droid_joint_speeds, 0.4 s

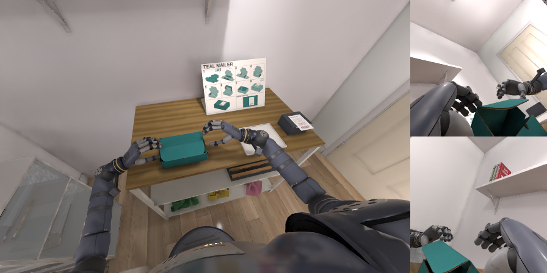R joints 8 35 -13 98 130 -53 -71, 484 -124 969, 15 87 -47, 39 38 84, 49, tips 15 14 124, 21 77 125, 4 80 125, -12 80 122, -27 82 109. L joints 10 13 1 83 119 -78 -90, 491 97 934, 22 -91 -34, -8 33 -94, 51, tips 15 -14 124, 21 -80 125, 4 -79 125, -13 -80 122, -28 -82 109. Torso joints 717. Base. Head -14 50. Camera 124 -19 1424, 62 -16 -77, -24 -97 0

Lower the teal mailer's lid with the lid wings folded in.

[0.52, 0.69, -0.80, 0.44, -0.55, 0.67, 2.01, 0.48, 0.000, 0.000, 0.000, 0.000, 0.000, 0.000, 0.000, 0.000, 0.000, 0.000, 0.000, 0.000, 0.000, 0.000, 0.000, 0.00, 0.00, 0.00, 0.00, 0.00, 0.00, 0.00, 0.49, 0.000, 0.000, 0.000, 0.000, 0.003, 0.002, 0.000, 0.000, 0.000, 0.000, 0.000, 0.000, 0.000, 0.000, 0.000, 0.000, 0.000, 0.000, 0.000, 0.00, 0.00]
